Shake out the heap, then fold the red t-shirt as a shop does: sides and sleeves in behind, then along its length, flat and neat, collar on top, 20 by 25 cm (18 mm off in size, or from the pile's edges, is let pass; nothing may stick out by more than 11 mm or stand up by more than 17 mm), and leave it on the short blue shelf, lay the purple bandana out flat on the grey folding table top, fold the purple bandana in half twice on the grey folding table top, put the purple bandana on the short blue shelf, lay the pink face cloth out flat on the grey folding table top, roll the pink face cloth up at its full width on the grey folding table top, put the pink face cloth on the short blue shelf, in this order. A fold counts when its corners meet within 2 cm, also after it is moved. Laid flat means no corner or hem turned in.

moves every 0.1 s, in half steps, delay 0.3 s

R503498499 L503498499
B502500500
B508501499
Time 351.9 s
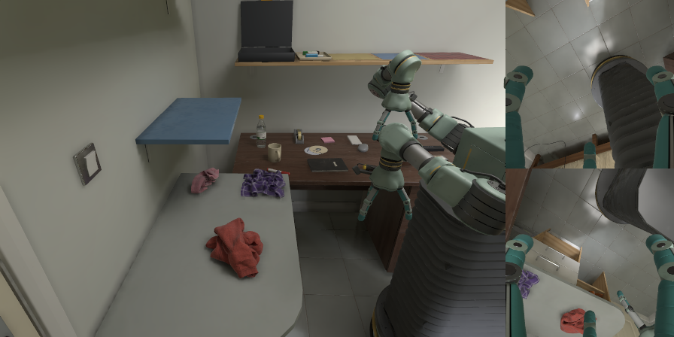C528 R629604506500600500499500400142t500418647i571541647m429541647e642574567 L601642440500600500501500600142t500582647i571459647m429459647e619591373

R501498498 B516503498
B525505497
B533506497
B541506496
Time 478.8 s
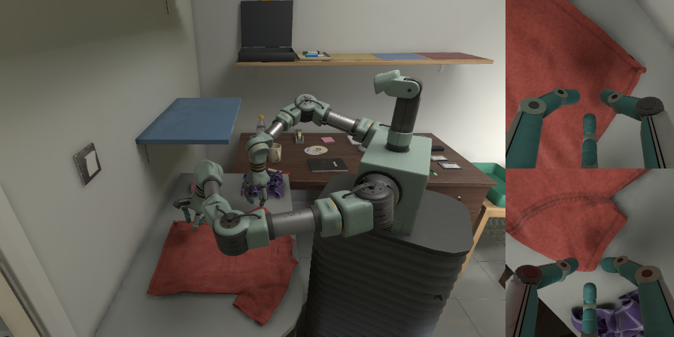C528 R506678506500600500451500587033t500476647i521512647m479512647e558592546 L444677470467594509414467539030t500523647i520489647m480488646e489626398

R498516508 L458516543515468506500e500506562
R500512504 L467510535511474504500e503508554
R502506501 L482504520507484504500e501506535
L494500511e502506522
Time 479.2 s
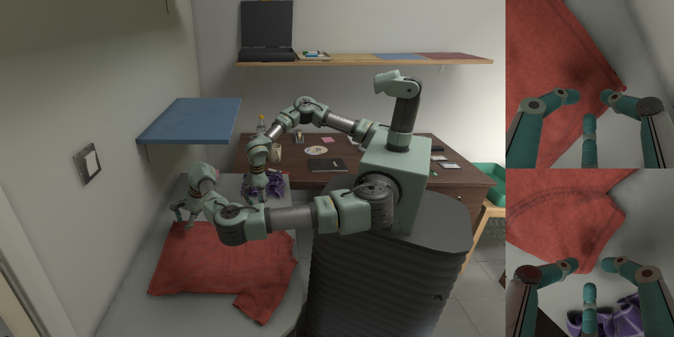C528 R505681508500600500451500587033t500476647i521512647m479512647e558594547 L435681478463592509409462515030t500523647i520489647m480488646e488628407

hold
hold
hold
hold
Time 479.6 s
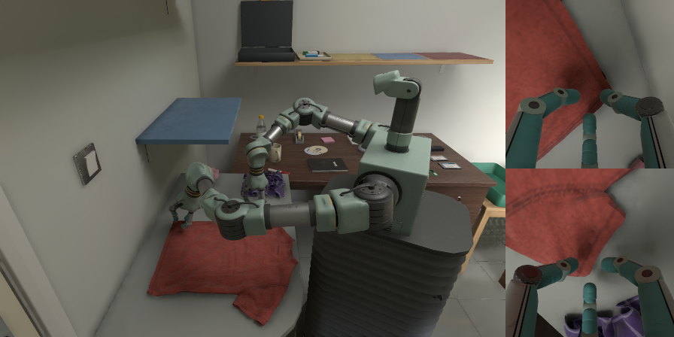C528 R505683508500600500451500587033t500476647i521512647m479512647e557596547 L431682481461591509408460504030t500523647i520489647m480488646e488628413

hold
hold
L504496502
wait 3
R501500503 L500496512498500499500t500501500i501499500m499499500
R501504503 L497498521495498497500
R503508504 L495502529491498495500
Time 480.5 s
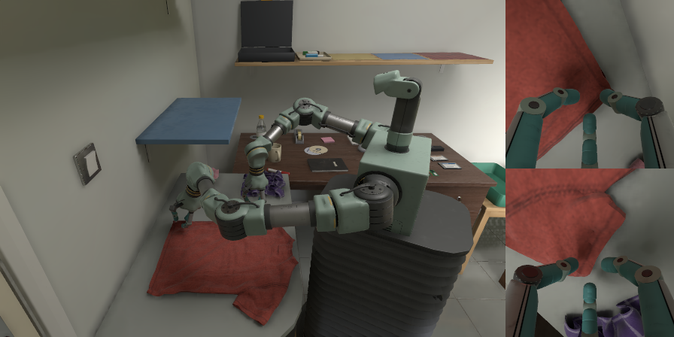C528 R505683508500600500451500587033t500476647i521512647m479512647e557596547 L431682481460591510409460505030t500523647i520489647m480488646e489628413

R503510504 L494504528489498494500m499500500
R503512504 L495510527491498495500e510488569
R501516503 L494514519493498496500e511490559
R502518501 L497520514
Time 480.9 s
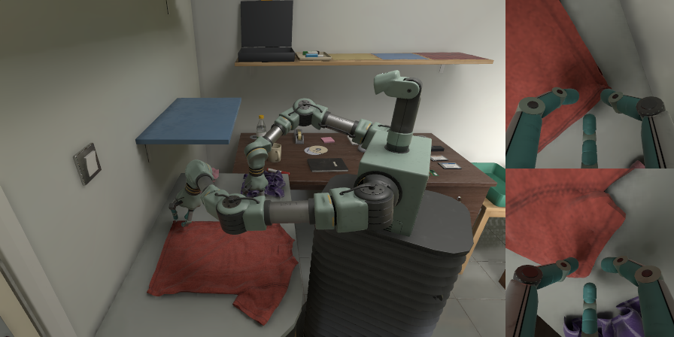C528 R505684508500600500451500587033t500476647i521512647m479512647e557597547 L430683485462592506408462505032t500524647i521488647m479488647e489628419

R503518499 L498522508
hold
R503504499 L502508501
hold
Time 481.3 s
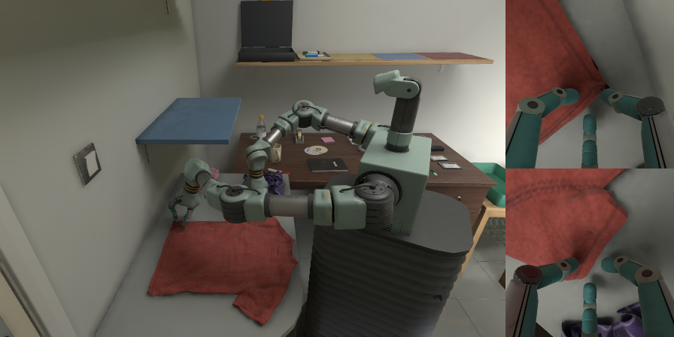C528 R504687509500600500451500587033t500476647i521512647m479512647e557598547 L429686488464593502407464506033t500524647i521488647m479488647e490626428

hold
L504496500
hold
hold
R504500502 L503498499
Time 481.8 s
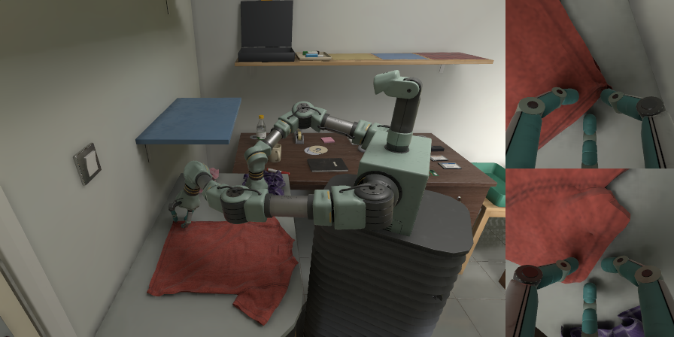C528 R504688508500600500451500587033t500476647i521512647m479512647e556600547 L429688488464593502407464506033t500524647i521488647m479488647e491627429

R504502502 L503500499
R504504502
R503504499 L504500500
R503504499
L504500500
hold
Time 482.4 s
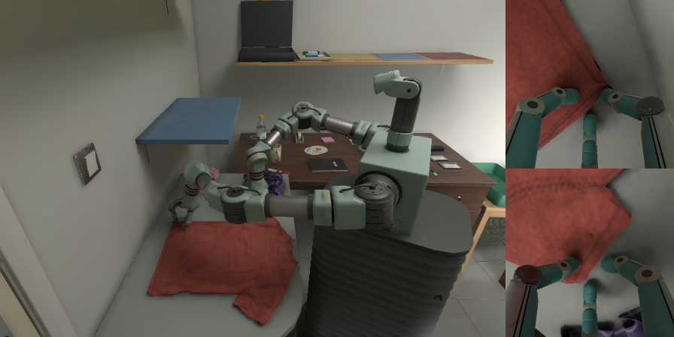C528 R505689509500600500451500587033t500476647i521512647m479512647e556600547 L429688488464593502407464506033t500524647i521488647m479488647e491627429

L503502499
R502502501
hold
hold
L502500501i500498501
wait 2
Rt500503500i496497500m504498500 L503500499t500495499i497501500m504502500
